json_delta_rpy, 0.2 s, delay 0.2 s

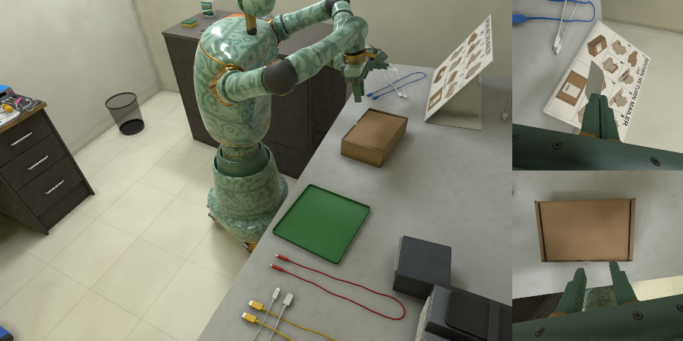R 549 -156 205, 18 -2 -98, -12 -99 0, 34. L 613 97 192, 76 53 -37, 31 21 93, 0. Base. Camera 616 -1207 814, -31 68 -66, 94 32 -11

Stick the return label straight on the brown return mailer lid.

{"right": {"position": {"x": 25.8, "y": -4.4, "z": -8.9}, "rotation": {"roll": -0.1, "pitch": 0.3, "yaw": -3.1}}, "left": {"position": {"x": -14.7, "y": -49.2, "z": -6.5}, "rotation": {"roll": 0.0, "pitch": -0.6, "yaw": -11.4}}}
